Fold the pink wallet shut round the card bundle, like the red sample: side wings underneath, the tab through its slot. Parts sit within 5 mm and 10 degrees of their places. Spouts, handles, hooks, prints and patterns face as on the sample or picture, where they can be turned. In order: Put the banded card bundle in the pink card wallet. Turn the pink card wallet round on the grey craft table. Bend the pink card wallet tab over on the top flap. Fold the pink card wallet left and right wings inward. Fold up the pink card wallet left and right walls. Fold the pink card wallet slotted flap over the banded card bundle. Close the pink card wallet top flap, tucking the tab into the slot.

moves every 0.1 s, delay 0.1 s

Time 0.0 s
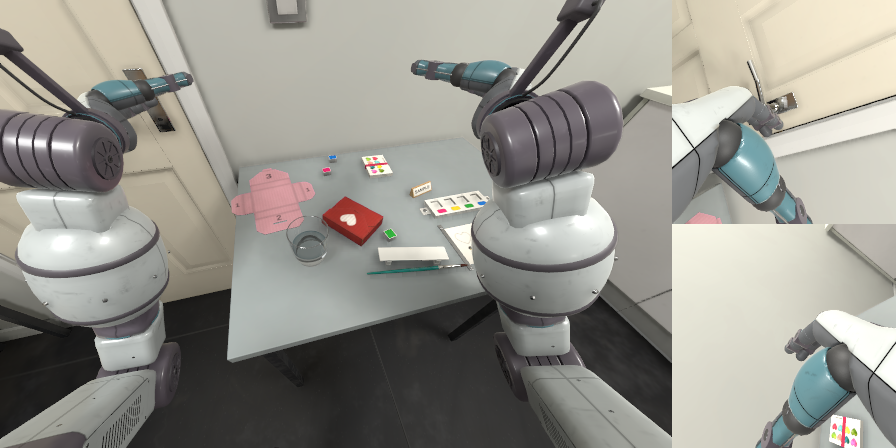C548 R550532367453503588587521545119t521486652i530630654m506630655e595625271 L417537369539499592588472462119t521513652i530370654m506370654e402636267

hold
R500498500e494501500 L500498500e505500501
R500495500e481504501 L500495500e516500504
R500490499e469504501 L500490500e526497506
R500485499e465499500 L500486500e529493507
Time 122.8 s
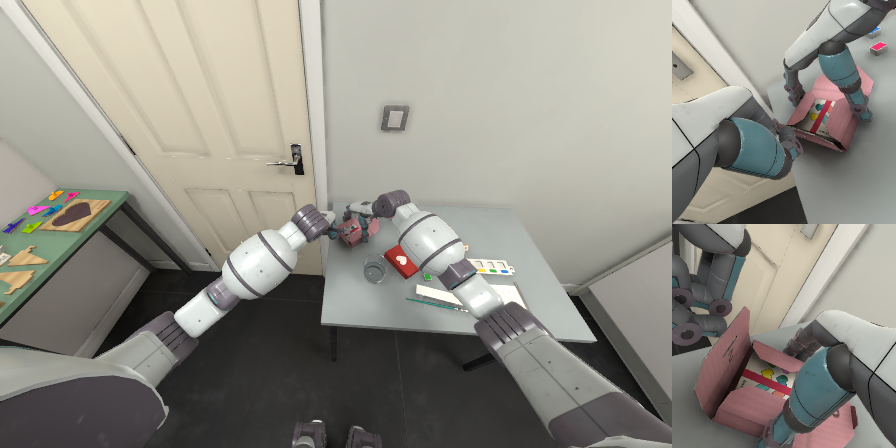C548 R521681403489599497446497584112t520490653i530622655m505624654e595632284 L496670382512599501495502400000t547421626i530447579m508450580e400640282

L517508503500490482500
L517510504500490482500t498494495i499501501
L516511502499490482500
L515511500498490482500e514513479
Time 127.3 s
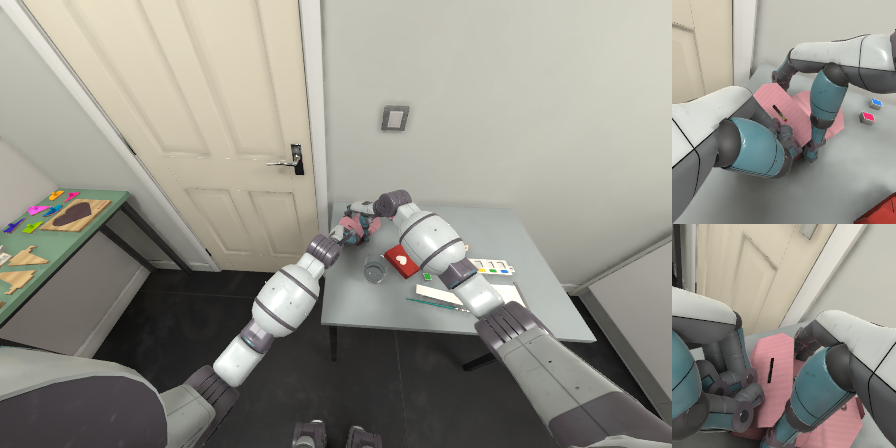C548 R521681404489599496446497584111t516492653i530621655m505626654e595631285 L521679383567573516536487408000t546419624i529444579m508450580e426658257

R499501500497501507500 L501502500i499499499
R501501501494501510500i500498500m501496500 Lt500500504
R501500501493501513500t504504501i500499500 L502502501i500500499
R502500502493501514500 Lt499501503i500502501
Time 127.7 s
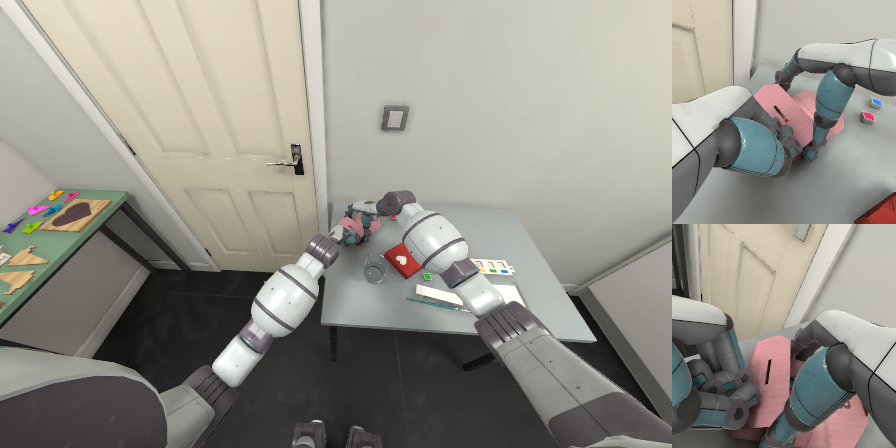C548 R521681403479597491446496584110t517492653i530619655m505625654e595631284 L520679383567573515536487407000t547419625i529442578m508450580e426657257

R502500502493501515500 L502502500499500501500t499501503
R502500502492500515500 L502501500
R503500502492500515500t502506502i500499500m500496500 L503501500500499500500t499500501
R503500502492500515500 L505501502500496500500i500501500e505500502
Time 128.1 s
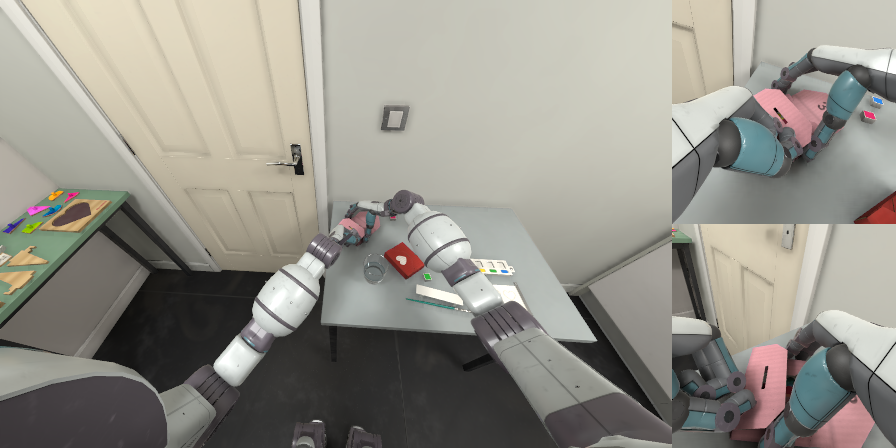C548 R522681404460590482447494585110t519492653i530619655m506625654e593632285 L521679383566574515536486408000t547420628i529444579m508450580e426657257

R503501502492500514500i500499500 L507501502499494500500e507500503
R503501502493500513500 L508502502i500501500e503499507
R503501502494501511500 L508504502t499499499i500501500e499498508
R502501500496501506500t501505501 L506505503500500500500e498498507
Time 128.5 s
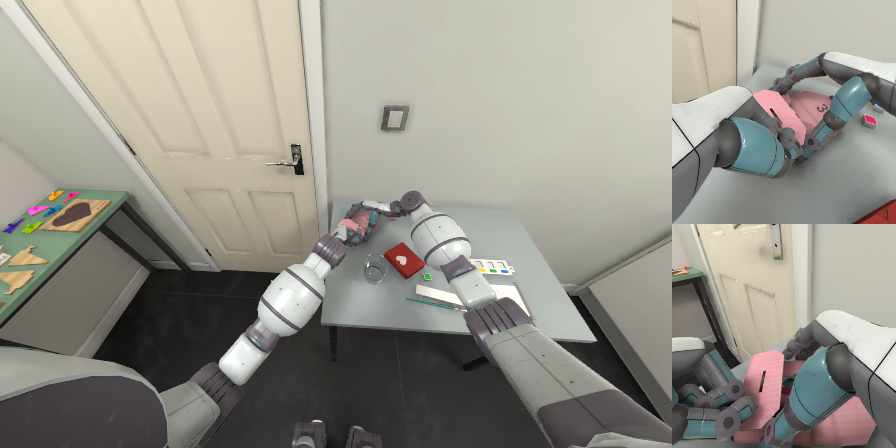C548 R522680404444578473449492585108t519493654i530618655m506625654e589632287 L523679384565574518541486410000t547421629i529444579m508450580e428658258

R500500500t500506501i500499500m500495501 L504502503t499498498i500501500
Rt500506501i500498500 L503502501t499498497i500501500
Rt501506502m501494501 Lt499497497
Rt502507502i500498501m501493501 L501502500t499497497i500501500
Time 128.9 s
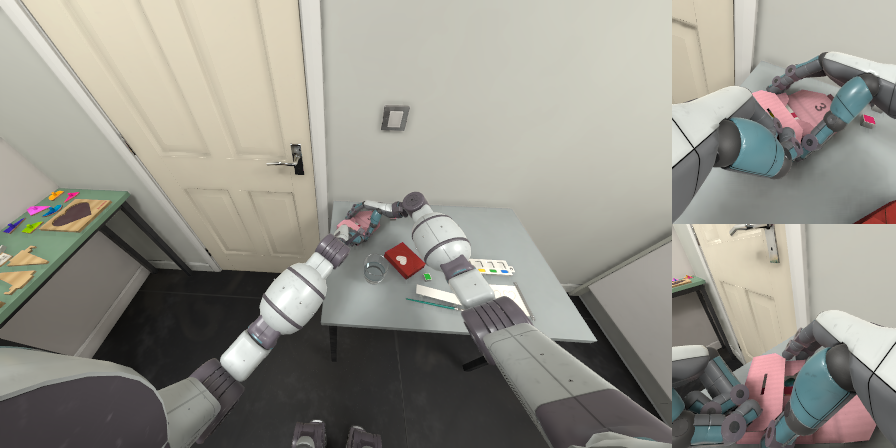C548 R522680404441576472449492586107t517494653i530616655m505625654e588632288 L525680385565573519542486410000t546421627i529445579m508450580e428657260

Ri500499500 Li500500499
hold
Rt501503501m500497500 Lt499497497
Rt500499500i500501500m499500500 Li500502500
Rm500501500 L500502500m500499500
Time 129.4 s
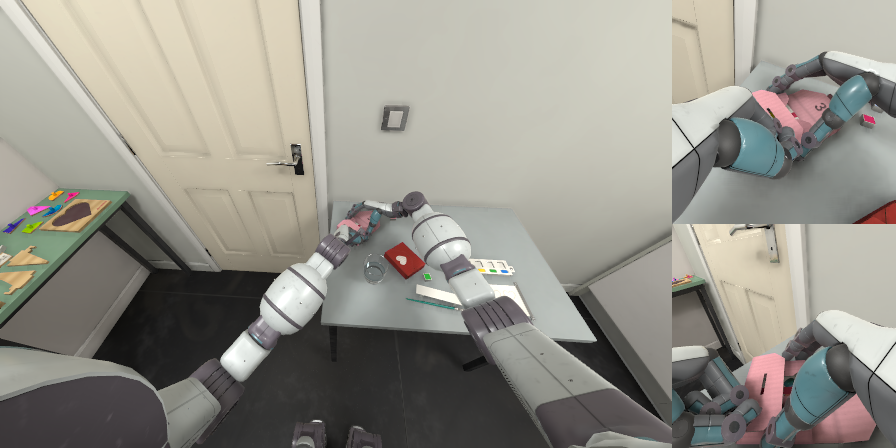C548 R523680404441576472449492586106t517494654i530615656m506625655e588631288 L525680385565573519542486410000t546420626i529444579m508450580e428657260

Rt500499500i500502500
Rt500499500i500502500m500501500 Li500500499
Rt500499500i500502500m500501500 Lt498497498i500500499
Rt501496499i500504500m500504500
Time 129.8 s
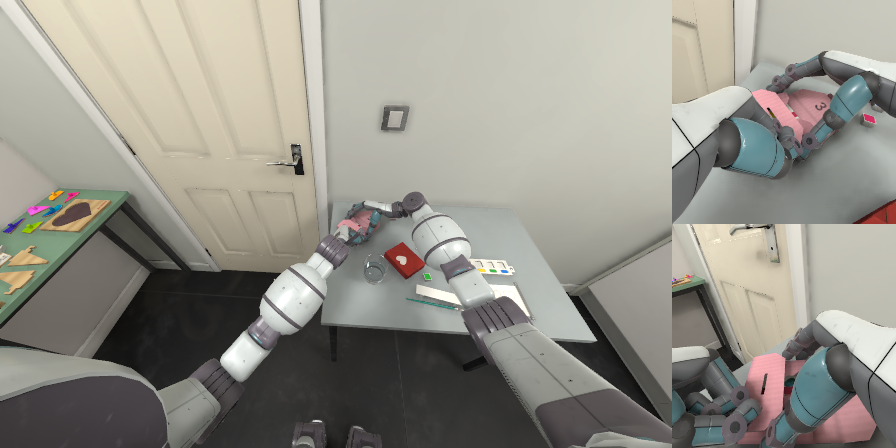C548 R522680404441576472449492586109t517492653i530617656m505627654e588632288 L525680385565573519541486410000t547420626i529445579m508450580e428657260

Rm500504500 Lt498496499
hold
Rt501499500i500504500m501500500
Rt502499500i500506499m500499500
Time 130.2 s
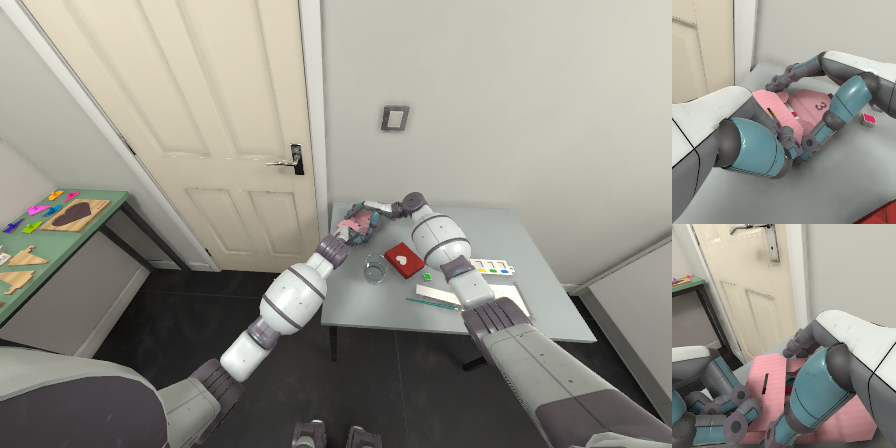C548 R522680404441576472450492586117t518489652i530621656m505631654e588632288 L525680385565573519541486410000t546420626i529445578m508450580e428657260

Rt503499500i500506499m500499500 Lm500501500
Ri500504499
Rt502499500
hold
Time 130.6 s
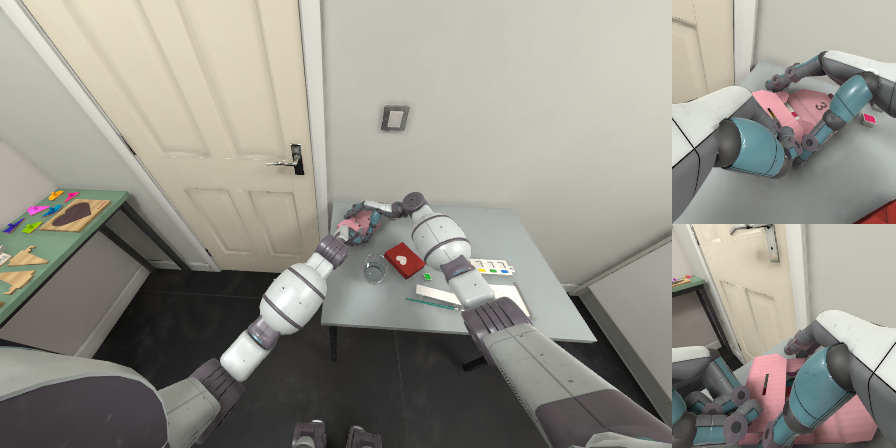C548 R522680404441576472450492586119t520488652i530627654m506630654e588632288 L525680385565573519541486410000t546420627i529445578m508450580e428657260

L500501499t499497497
hold
L499501499
hold
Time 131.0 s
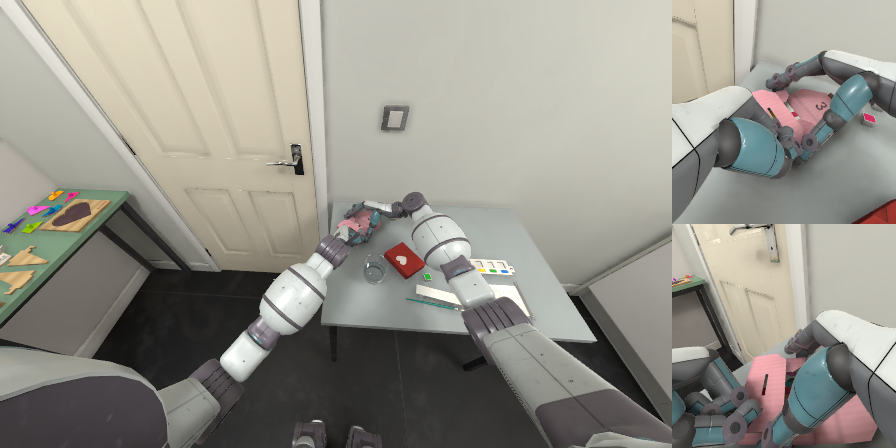C548 R522680404441576472450492586119t521487652i530629654m506630654e588632288 L525681385565573519541486410000t546420626i529445578m508450580e428657260

hold
L500501500
hold
hold
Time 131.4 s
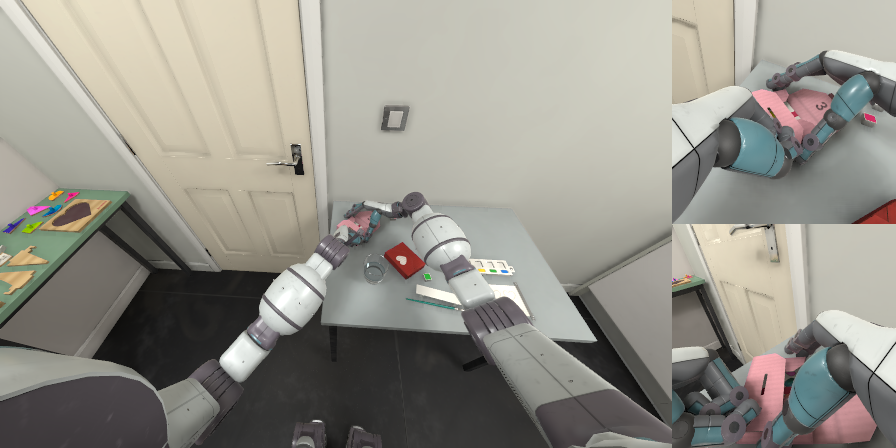C548 R522680404441576472450492586119t521487652i530629654m506630654e588632288 L524681384565573519541486410000t546420626i529445578m508450580e428657260

hold
Rt500497499i500503499m500502499
R501500499t500496498i500504498m500503499
L500501499t498497499
hold
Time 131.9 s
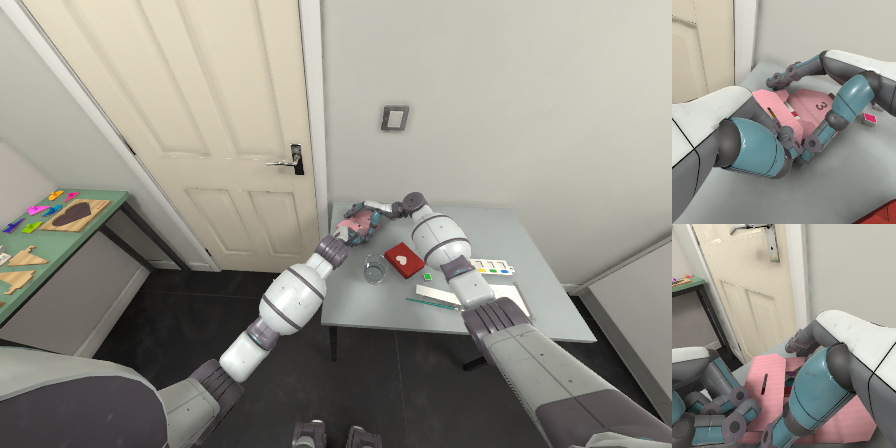C548 R522680404441576472450492586119t522485651i530630653m506632654e588632288 L524681384565573519541486410000t546420626i529445578m508450580e428657260

hold
hold
L500501500
L500502500t499496498
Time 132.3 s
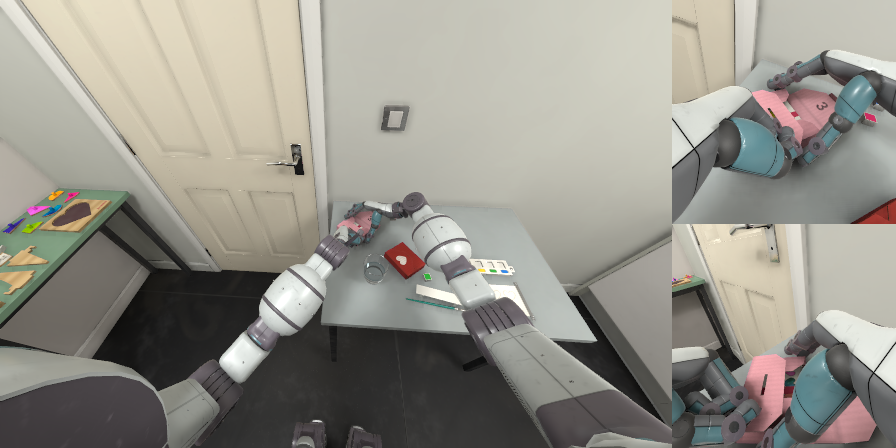C548 R523680403441576472450492586119t521483650i530628654m506633653e589632288 L524681384565573519541486410000t546420626i529445578m508450580e428657260

L500503500
L500504500
hold
R501501500
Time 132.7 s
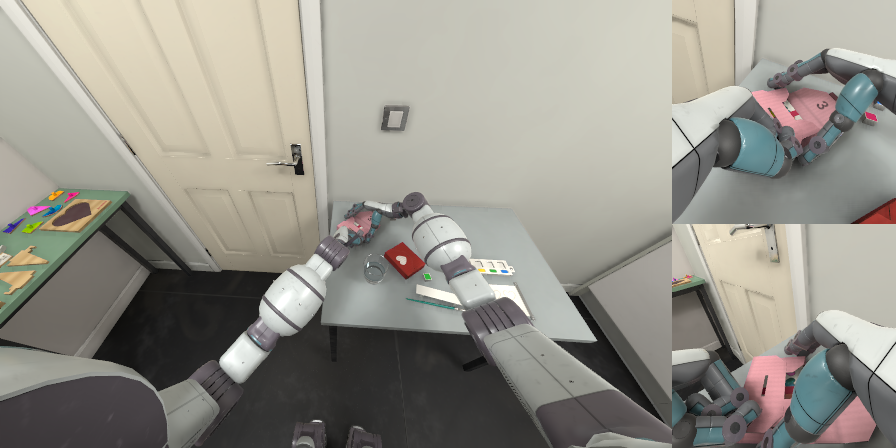C548 R523680404441576472450492586119t521484650i530628654m506633653e589632288 L524681384565573519541486410000t547420626i529445578m508450580e428657260

hold
Lt498497498
hold
Rt500498499i500507497m500502499
Rt500494496i500514493m500506496
R500499501t500495497
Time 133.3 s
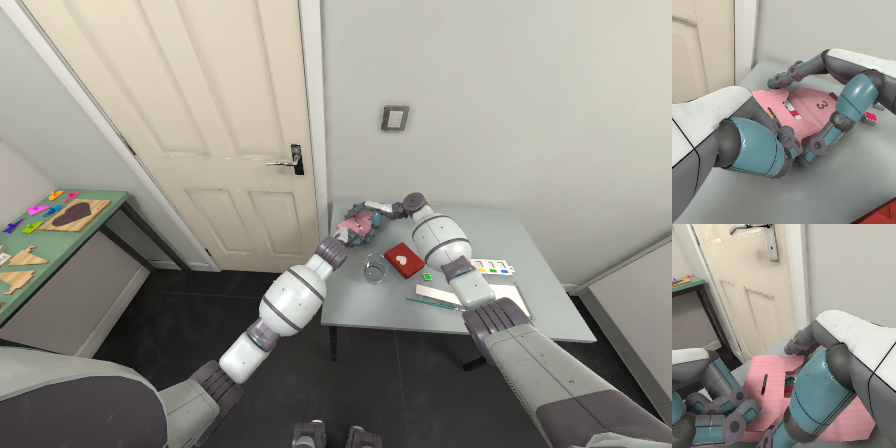C548 R523680403441576472450492586119t521483650i530628654m506633653e589632288 L524682384565573519541486410000t547420626i529445578m508450580e428657259

hold
Lt497497498
Rt502499500
R500500500t500499500
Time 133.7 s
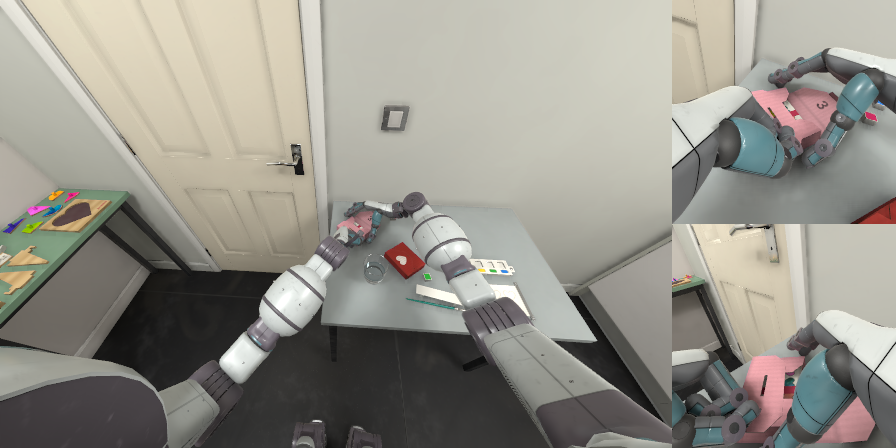C548 R523680404441576472450492586119t521478647i529637651m506639650e589632288 L524682384565573519541486410000t547420626i529445578m508450580e428657259

R501499501 Lt497497499
R502496502
R505491503 Lm500499500
R508486501
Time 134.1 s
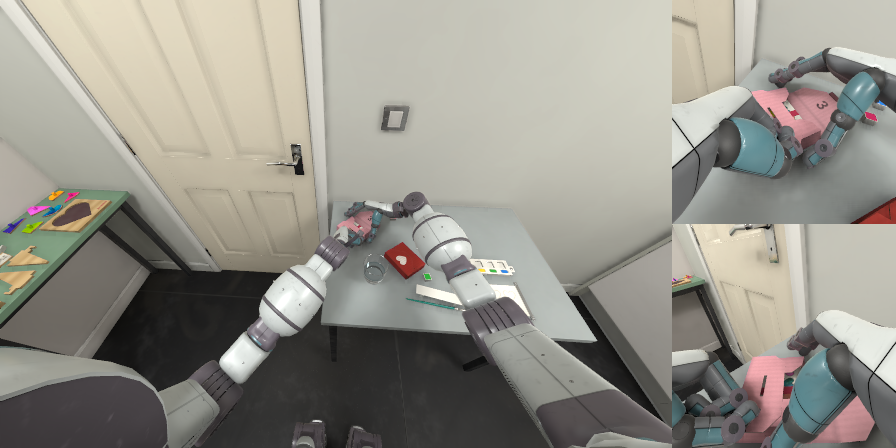C548 R523680404441576472450492586119t522477647i529637651m506639649e589631288 L524681384565573519541487410000t546420626i529445578m508450580e428657260

R511483498
R514485492499500500500
R515487487497500498500
R516491483494500495500
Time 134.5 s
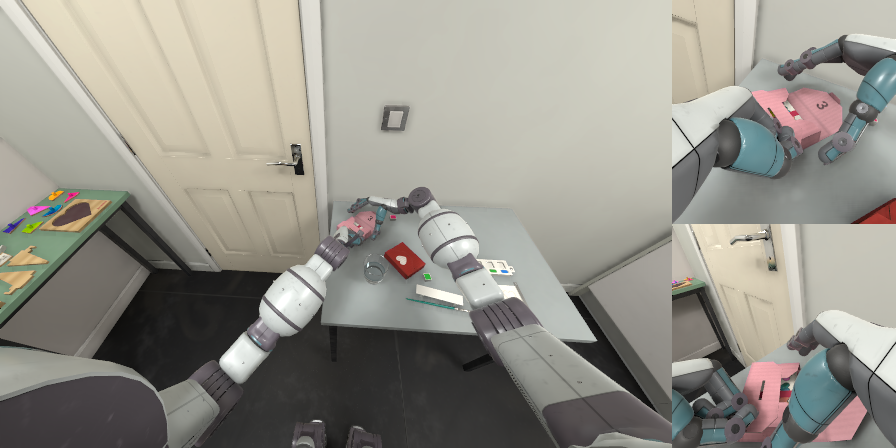C548 R527673403441576472450493586119t522477647i529637651m506639649e593631287 L524681384565573519541487410000t546420626i529445578m508450580e428657259

R517491479492499493500e526493492 Li500500499m500500501
R515494477491499492500e525492492
R513496478491500492500
R509500483493500494500
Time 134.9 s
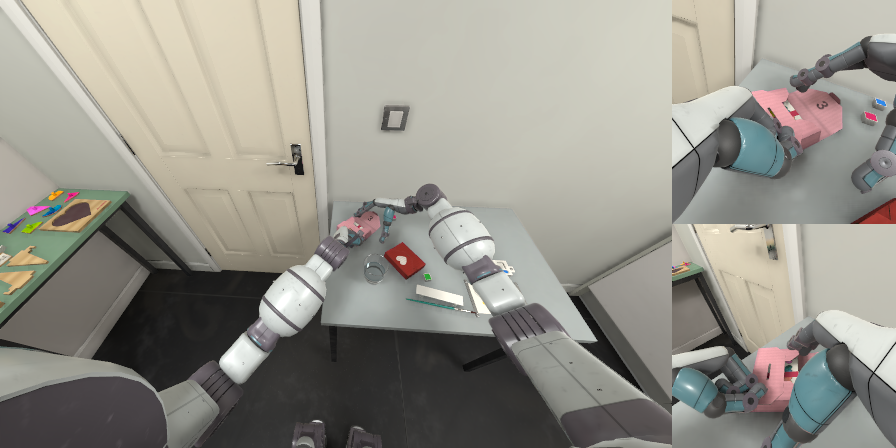C548 R534670394448578465449505586119t522477647i529637651m506639649e602629283 L524681384565573519541486410000t546420626i529444578m508450580e428657259

R506505488494500495500
R502508493 Lt498498499
R501504497
hold
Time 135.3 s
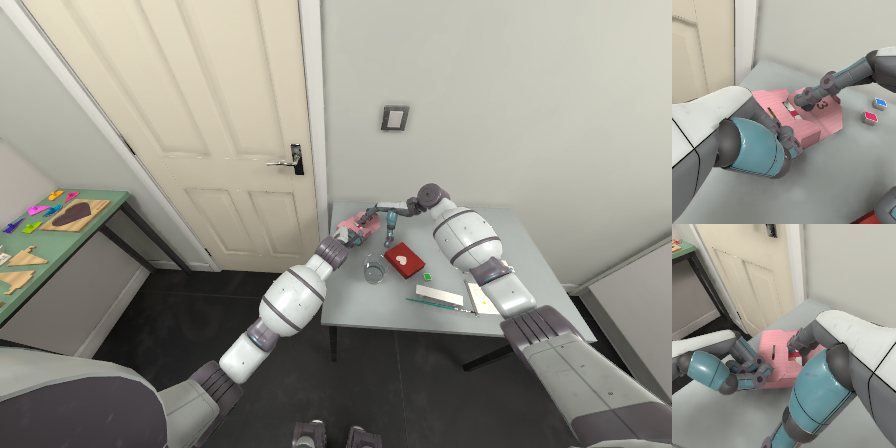C548 R536671389453578459451516585119t522477647i529637651m506639649e606628281 L524681384565573519541487410000t546420626i529444578m508450580e428657259

Lm500501500
hold
hold
R500502501
R500504502
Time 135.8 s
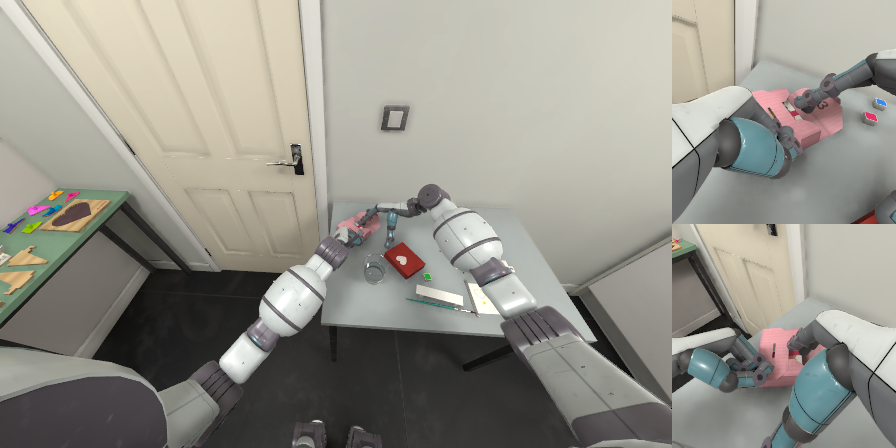C548 R537671388453578459450516585119t522477647i529637651m506639649e606628281 L524681384565573519541487410000t546420626i529444578m508451580e428657259

R500506502 Lm500499500
R500506502 Lt497498500
R502504499
R503502497
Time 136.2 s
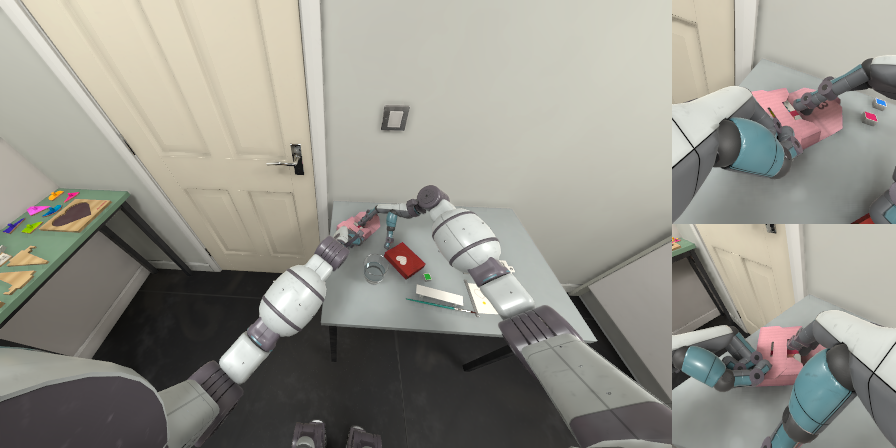C548 R537673389453578458450516585119t522477647i529637651m506639649e605628281 L524681384565573519541487410000t546420626i529444578m508450580e428657259

R504501495
R505501494
R506501494
R507500494
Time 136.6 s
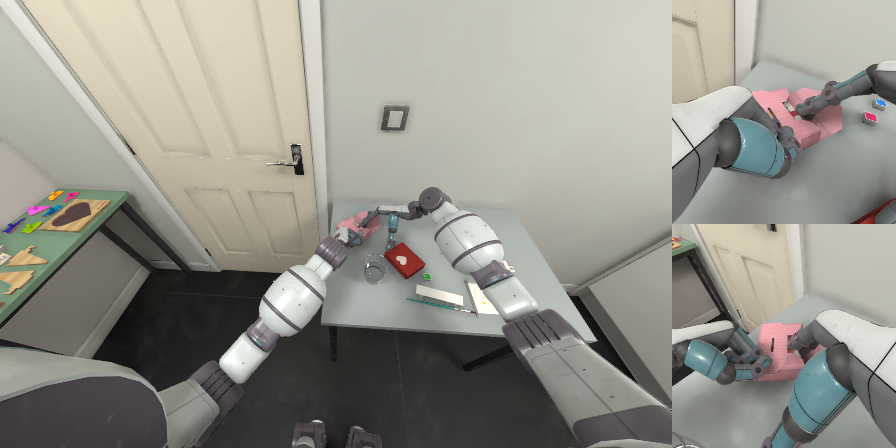C548 R539674387453578459450515585119t522477647i529637651m506639649e607628279 L524681384565573519541487410000t546420626i529444578m508450580e428657259

R505500494
R504500495
hold
hold
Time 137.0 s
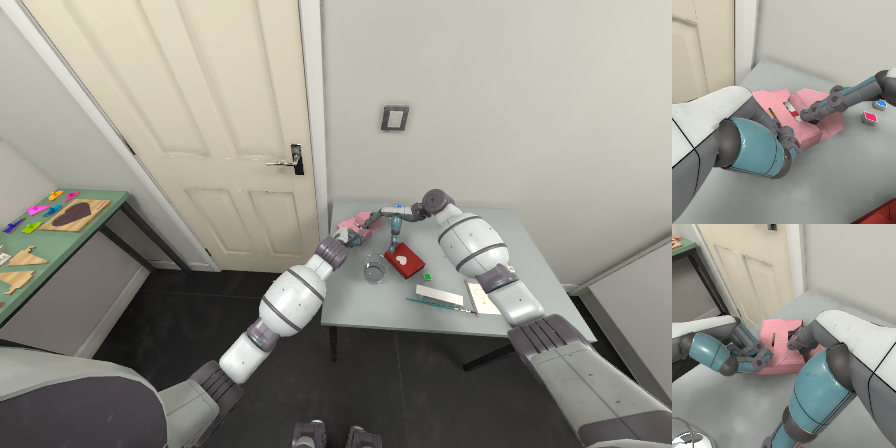C548 R541674385453578459450515585119t522477647i529637651m505640649e609629277 L524681384565573519541487410000t546420626i529444578m508450580e428657259

hold
R500496501m501498501
R500492502
R500490498m501497501
R500492493m500499500 Lt498498499
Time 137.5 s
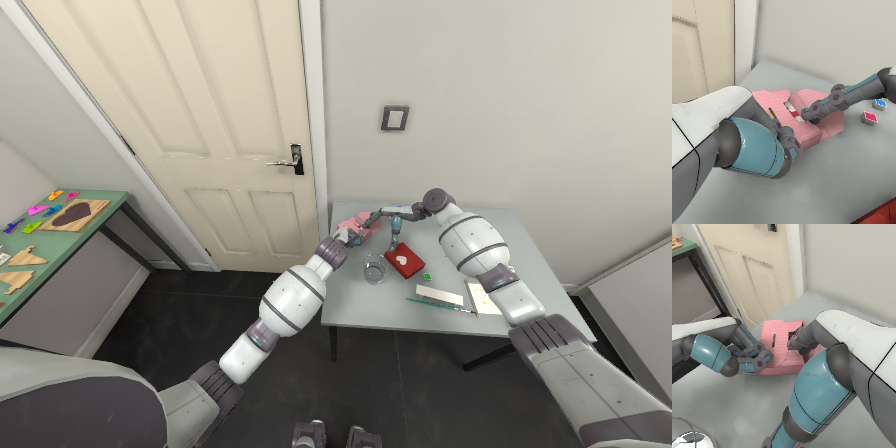C548 R541672385453578459450516585119t521477647i529637651m506639650e609628277 L524681384565573519541487410000t546420626i529444578m508450580e428657259

R501497490m499500500 Lm500501499
R502502491
R501505494
R500505498m500501500
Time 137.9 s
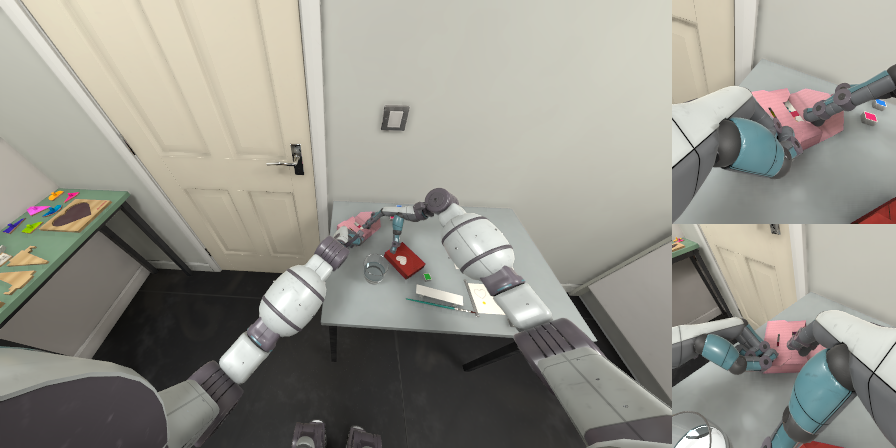C548 R541670382453578459450515585119t521477647i529637651m506638650e611629275 L524681384565573519541487410000t546420626i529444578m508450580e428657259

R499504500 Lm500499501
R499505500
R500504500
hold
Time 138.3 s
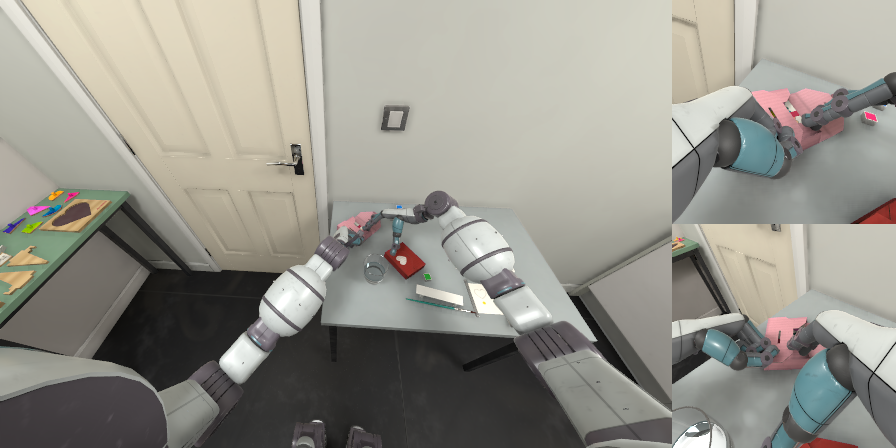C548 R541672381453578459450515585119t521477647i529637651m506639650e611629274 L524681384565573519541487410000t546420626i529444578m508450580e428657259

hold
Rm499499500
hold
R500502500
R501503500m499498500
R503504498
R504504497 Lm500501500
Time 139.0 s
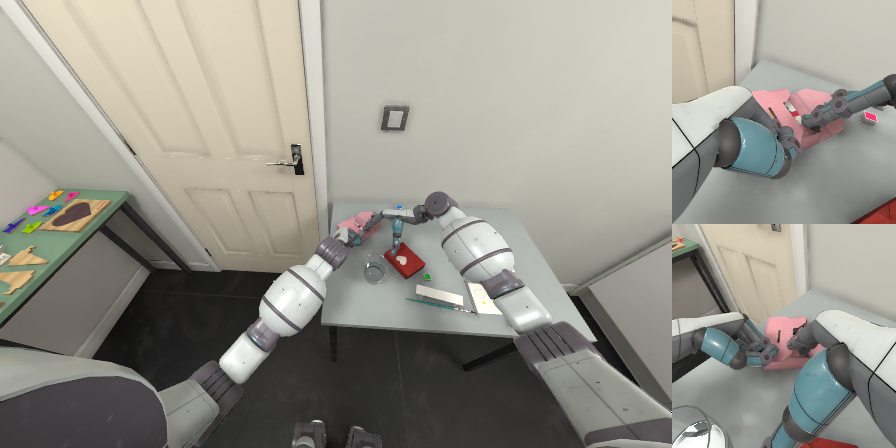C548 R541673381453578459450515586119t521477647i529637651m507640649e611629273 L524681384565573519541487410000t546420626i529444578m508450580e428657259

R504503496m497498501
R504502495498500499500
R505502495m496497502
R506503494 Lm500499500
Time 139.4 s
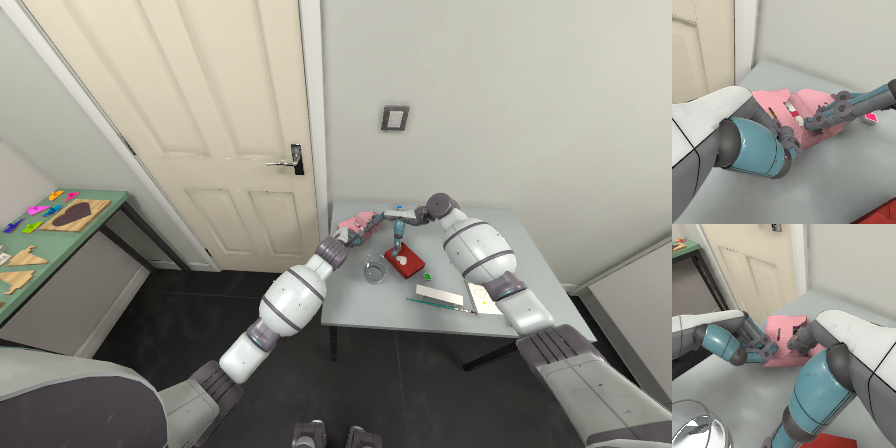C548 R542673380453578460450514585119t521477647i529637651m508641649e612630272 L524681384565573519541487410000t546420626i529444578m508451580e428657260

R506503494m496495502
R505504495
R503503497
Rm497500500
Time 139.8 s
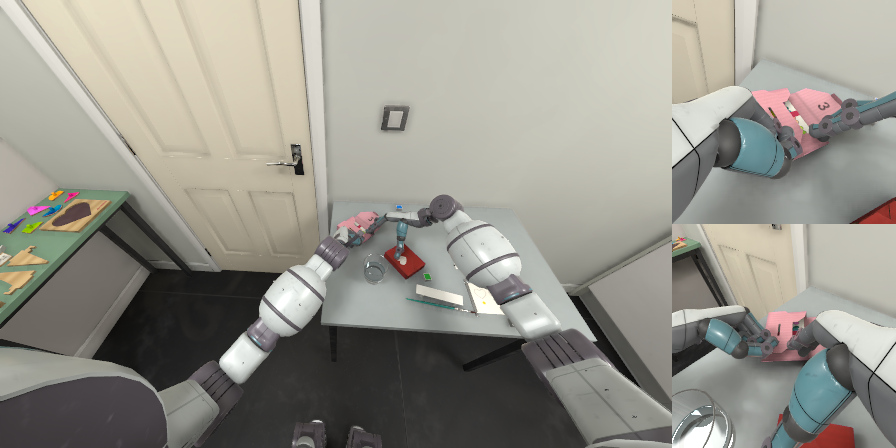C548 R544673378453578459450514585119t521477647i529637651m506636651e614630270 L524681384565573519541487410000t546420626i529444578m508450580e428657260

Rm498502499
Rm499503499 Lt498498500
hold
R500501500m500503499
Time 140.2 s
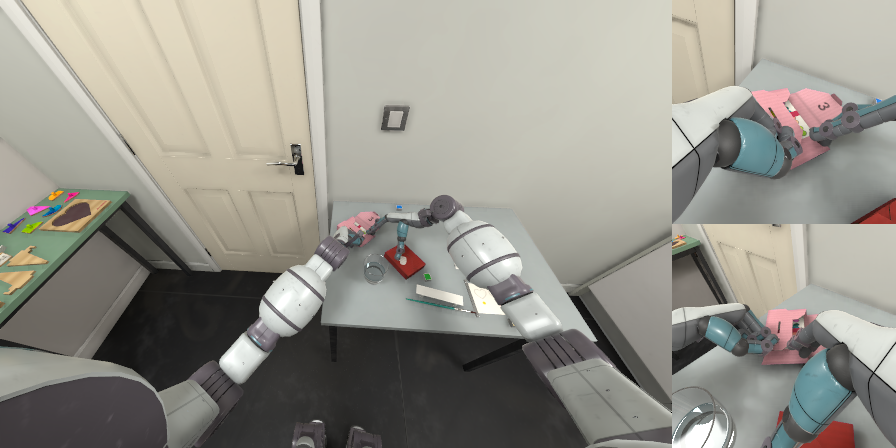C548 R545673377453578458450516585119t521478647i529637651m504636650e614630270 L524681384565573519541487410000t546420626i529444578m508450580e428657259

Rm500503499
Rm501503499
hold
R500500501500499500500
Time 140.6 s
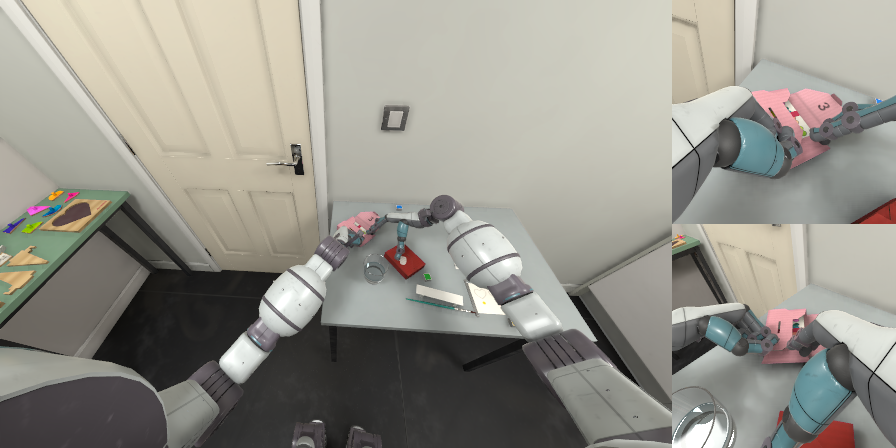C548 R545673377453578458450516585119t521477647i529637651m504638649e614630270 L524681384565573519541487410000t546420626i529444578m508450580e428657259

R500499502
R500498503499498500500m500501500
R501496504499496500500
R507493505500490500500m501501500
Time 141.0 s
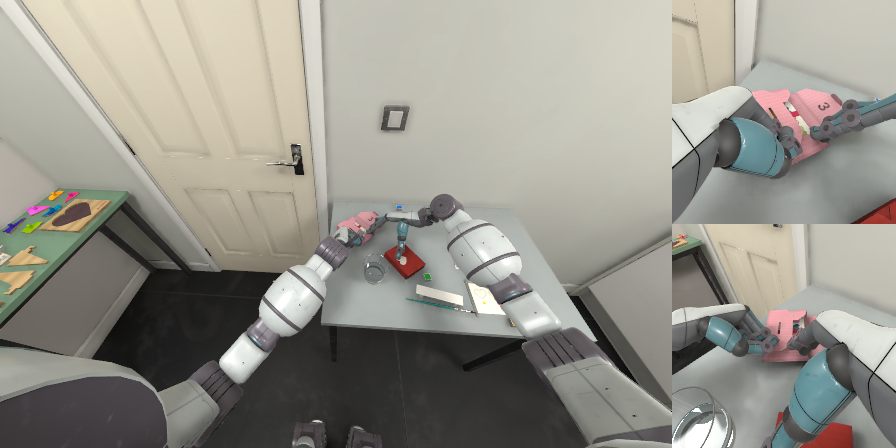C548 R545673378454578458449516585119t521477647i529637651m505640649e614629271 L524681384565573519541487410000t546420626i529444578m508450580e428657259

R514492503500485499500
R520493500500483500500m501499501 Li500501500
R522499496500482500500
R522507496500482500500
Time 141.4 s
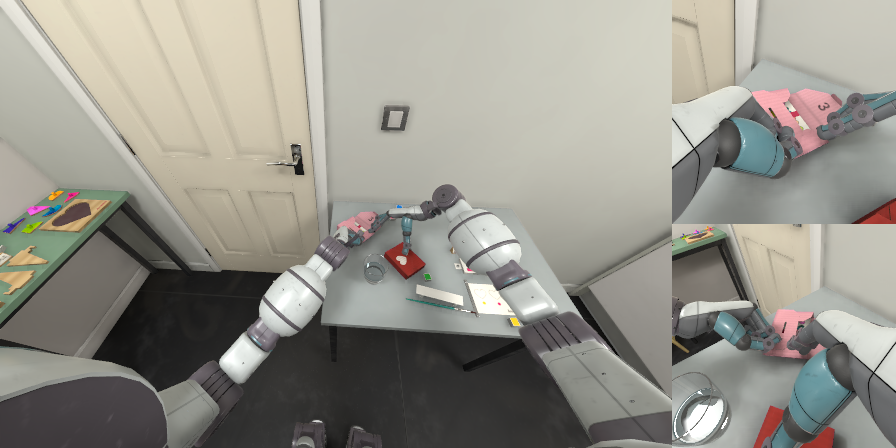C548 R550670378462578451435516574119t521477647i529637651m506640649e613625278 L524681384565573519541487410000t546420626i529444578m508450580e428657259

R518510498499484499500m499499500
R510508499499490499500
R503503500
hold
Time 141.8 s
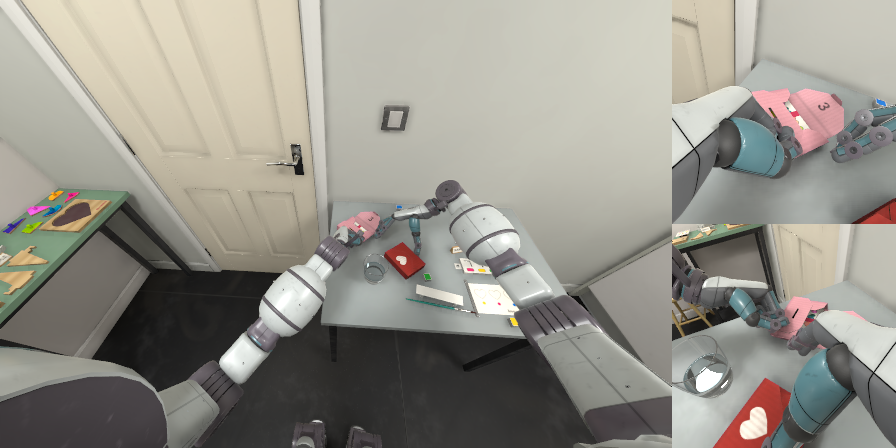C548 R557672377473578443421516559119t521477647i529637651m506639650e612621284 L524681384565573519541487410000t546420626i529444578m508450580e428657259

hold
R499501501 Lt498499499
R497507504500498500500
R494512507500496500500
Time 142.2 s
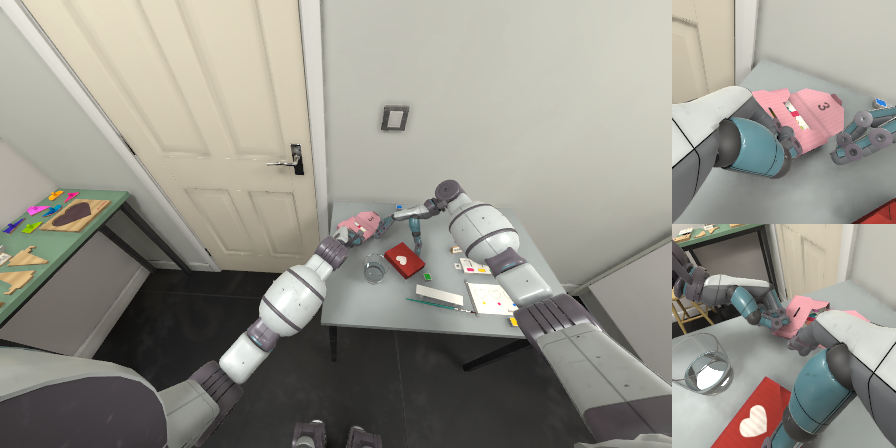C548 R557672377474578443421516559119t521477647i529637651m505639650e611621285 L524681384565573519541487410000t546420626i529444578m508450580e428657259

R492511509
R492506509 Lt497498499i501502500
R493502507
R494501506
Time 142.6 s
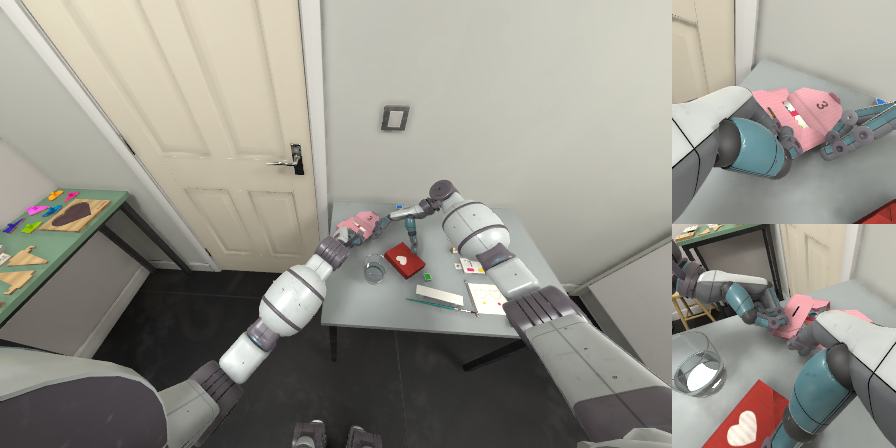C548 R555676380475578443419516556119t521477647i529637651m506638650e607620289 L524681384565573519541486410000t546420626i529444578m508450580e428657259

R494501505 Lt498498500i500501500
R494500505m499501500
R495499505 Lm500501500
R495498505m500503499
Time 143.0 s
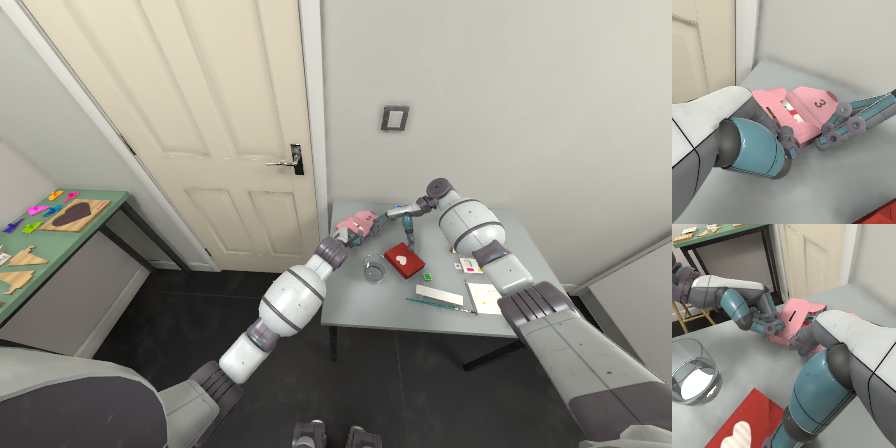C548 R552675382475578443419515557119t521477647i529637651m506637650e605620291 L524681384565573519541486410000t546420625i530445578m508450580e428657259

R495498505 Lt498499500
R495499505
Lm500499500
hold
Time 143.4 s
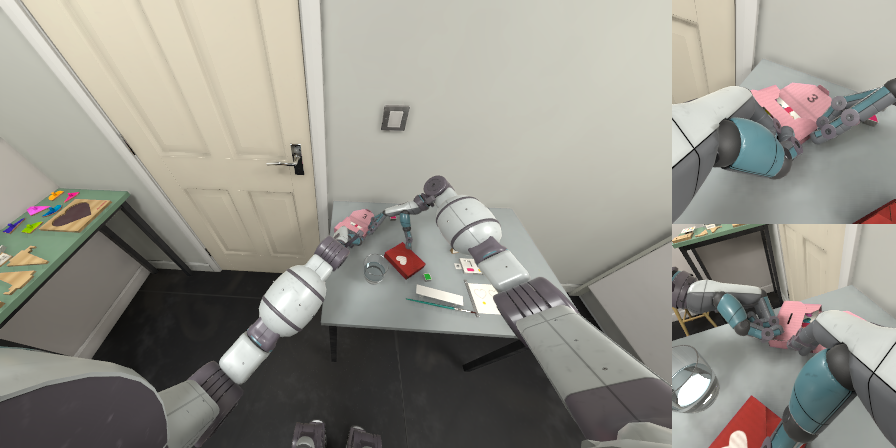C548 R551674384475578442419516556119t521477647i529637651m506639650e603619293 L524681384565573519541486410000t547420626i530445578m508451580e428657259

hold
L500503500
R500500501500499500500 L500505500
R498501503500496500500
R496501505500493500500m500500501
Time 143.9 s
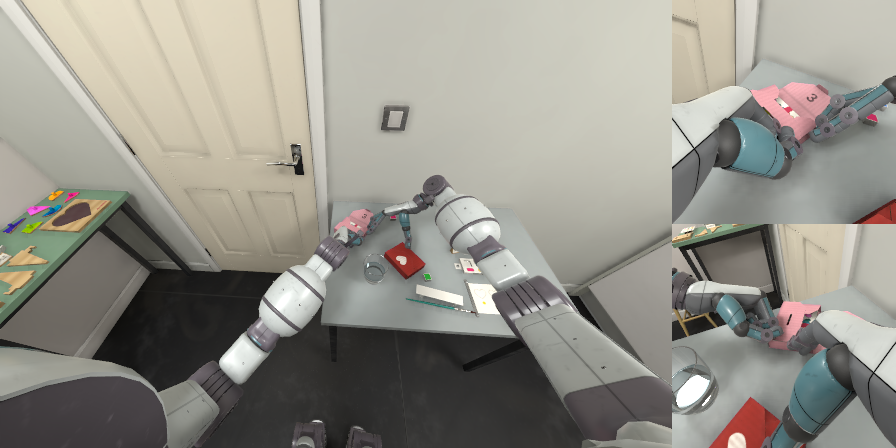C548 R550674384476578442419516556119t521477647i529637651m506640649e603619294 L524681384565573519541487410000t547420625i530445578m508450580e428657259

R495501506500490500500
R496500507500490500500m500499500 Lt497498501
R496499507500491500500 Lm500500501
R496499506500492499500
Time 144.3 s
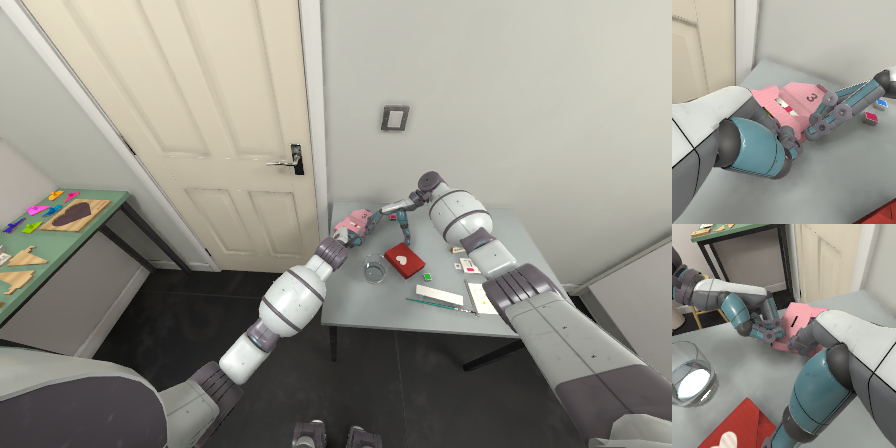C548 R549674386482578440413516546119t521477647i529637651m506639650e597615300 L524682384565573519541487410000t547420625i530445578m508450580e428657259

hold
R498500502
Rm500502500 Lt496499500
hold
